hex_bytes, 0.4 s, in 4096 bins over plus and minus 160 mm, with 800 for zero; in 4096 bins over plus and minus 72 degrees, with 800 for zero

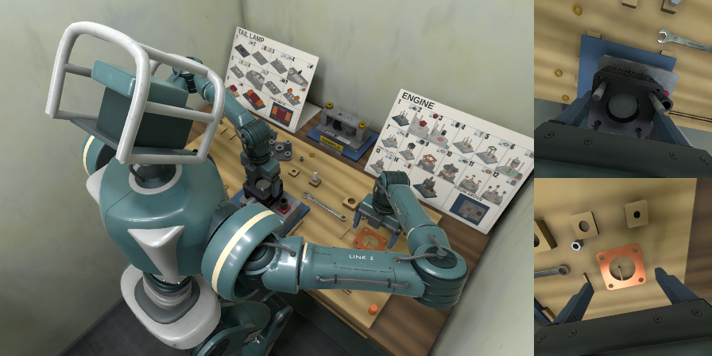R 247 879 506, -9 99 -9, 77 1 -64, 100. L -67 798 640, 1 100 1, 75 0 -66, 90. Base. Camera 947, -5 77 64, 100 7 0

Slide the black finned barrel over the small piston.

8478029C280281280017D7FD7F781880680380100F800800800
